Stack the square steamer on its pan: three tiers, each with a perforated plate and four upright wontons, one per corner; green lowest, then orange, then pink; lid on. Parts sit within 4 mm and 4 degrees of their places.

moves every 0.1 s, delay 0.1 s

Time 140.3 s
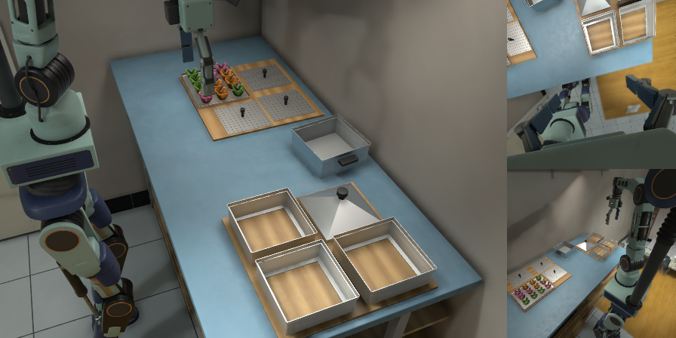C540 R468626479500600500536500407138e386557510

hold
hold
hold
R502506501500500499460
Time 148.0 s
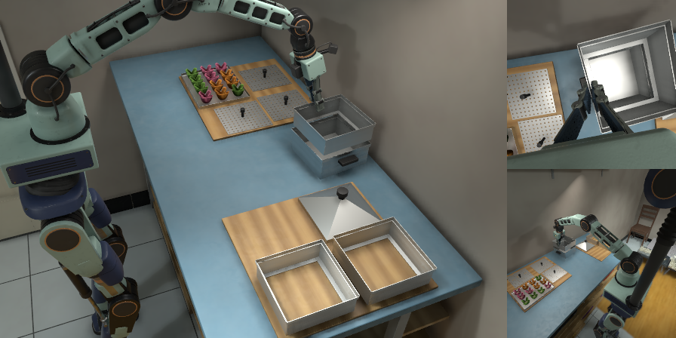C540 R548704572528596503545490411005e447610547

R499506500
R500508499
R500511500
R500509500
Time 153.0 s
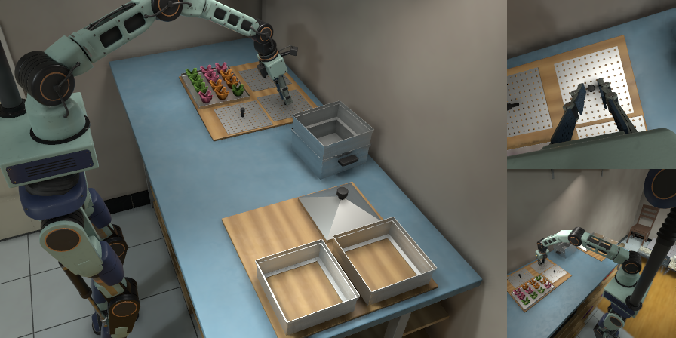C540 R527728623534593513537499407030e436623573

R500500500500500500470
hold
hold
hold
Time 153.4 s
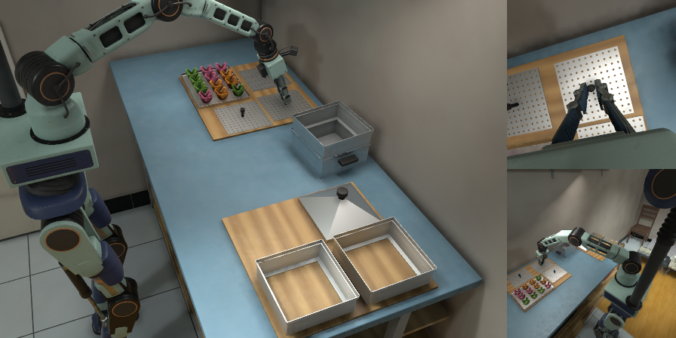C540 R527729623534593513537499407016e436623573

hold
hold
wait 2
R500492500
R500483499
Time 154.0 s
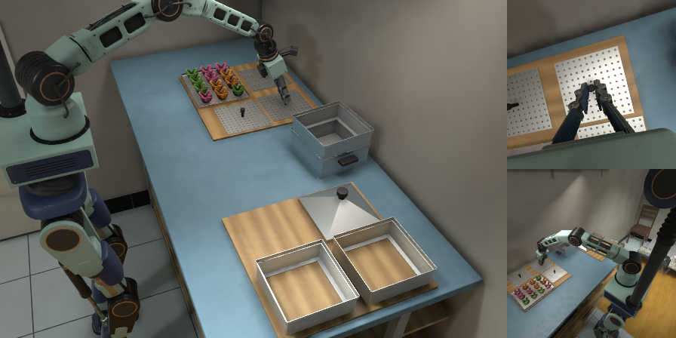C540 R527728623534593513537499407015e436623573

R502469495
R504460489
R509457480500499500500
R512461471
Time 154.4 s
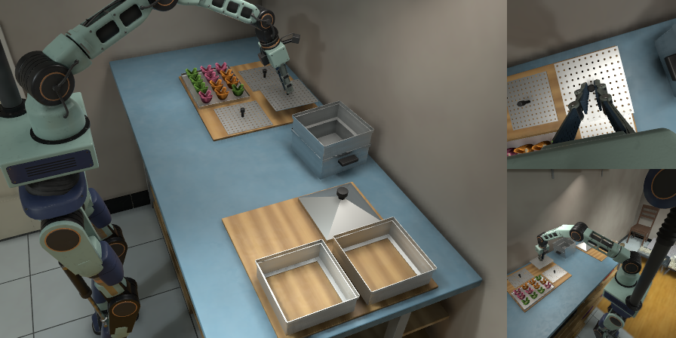C540 R528714620534593513537500407015e435614571

R515462466500499500500
R515463465500498501500
R516465464
R517468463500499500500
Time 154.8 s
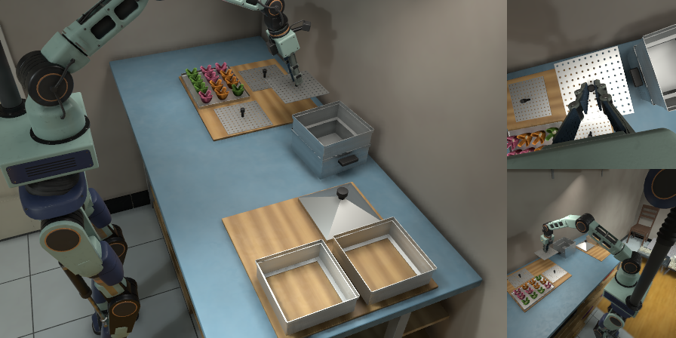C540 R533700607533593514539500408015e436603560

R519477458500498499500
R520489454500498500500
R522497451500498500500
R522499451500498500500
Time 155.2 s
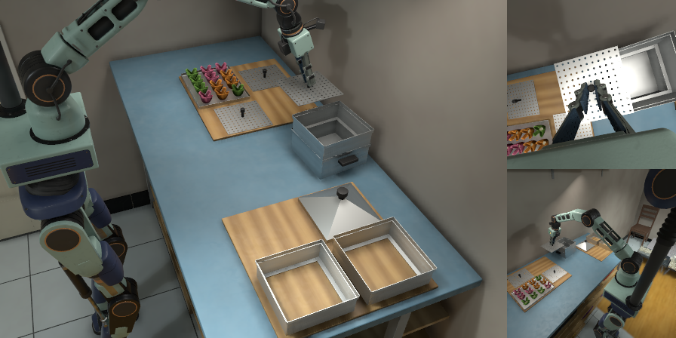C540 R542690586533593515542500409015e439598549

R522499451499498500500
R522500451
R521503454500499500500
R518506457500498499500
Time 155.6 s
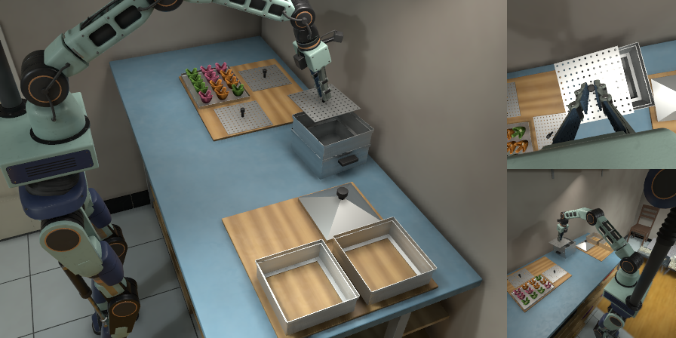C540 R552690565532594515544499410015e445600538

R513509471
R507511485
R503507495
R500502499
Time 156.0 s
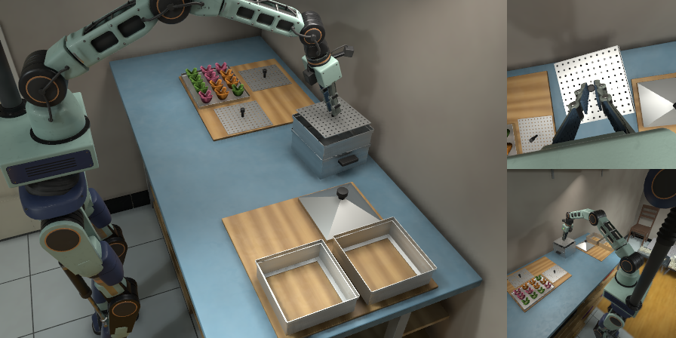C540 R556694554532593516546499411015e449604530

hold
hold
hold
R500506500500500501500
R501512500501499501500
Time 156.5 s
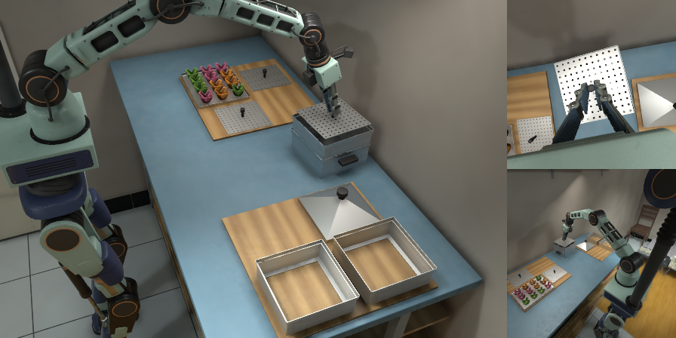C540 R556694554533593516545499411015e450604530

R501513500
R500509500
R499508500
R500510500
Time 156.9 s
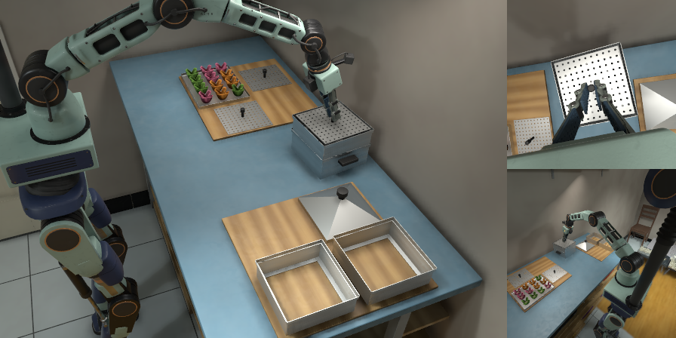C540 R556699554532593517546500411015e451606530

R500517500
R500524500
R500524500
R500518500
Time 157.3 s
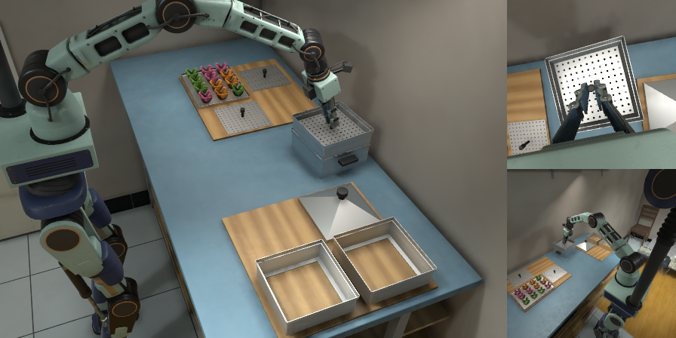C540 R556707554532593517546500411015e453610530

R500510500
R500506500
R500503500
hold
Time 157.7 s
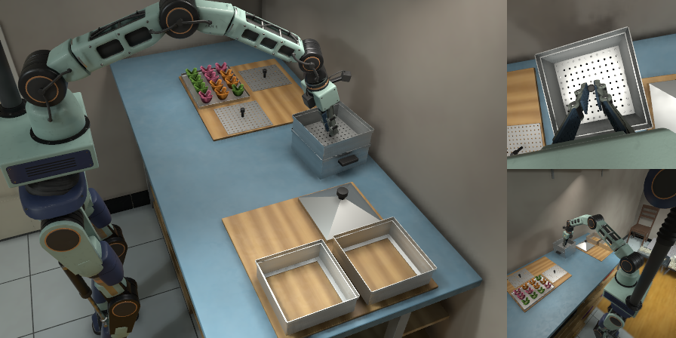C540 R556713554532593517546500411015e454612530

hold
R500501500500500500510
hold
hold
hold
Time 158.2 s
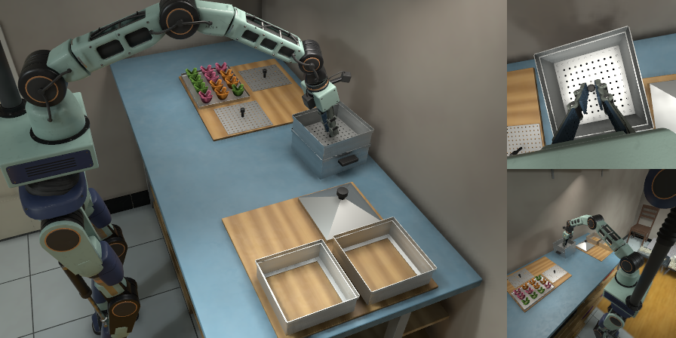C540 R556713554532593517546500411023e454613530

hold
hold
R500492500
R500483500
R499472499
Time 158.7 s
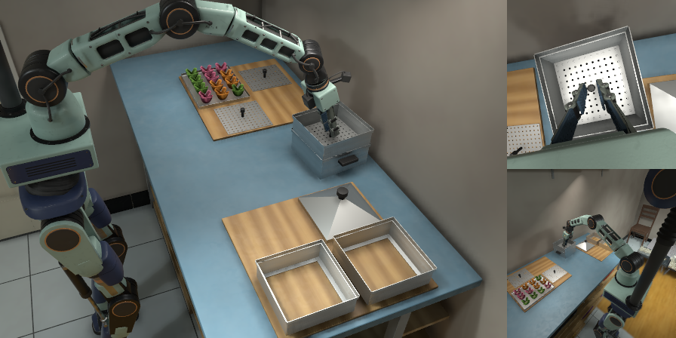C540 R557712554532593517546500411025e454612530

R498466500500500501523
R495463504
R489467510500501500500
R478478521
